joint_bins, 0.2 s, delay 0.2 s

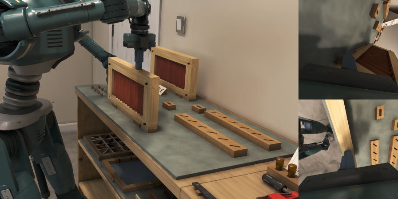R joints 104 -20 -93 73 -75 86 -36, 338 197 224, 0 1 -100, 79 61 1, 0. L joints 93 123 -135 104 -31 51 -26, 212 431 39, 49 -65 -58, 35 -46 82, 0. Torso joints 463. Base. Camera 641 -1123 484, -18 94 -27, 98 20 4

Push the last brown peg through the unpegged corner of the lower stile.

128 128 128 128 128 128 128 1 128 128 128 129 128 127 128 0 128 128 128 128
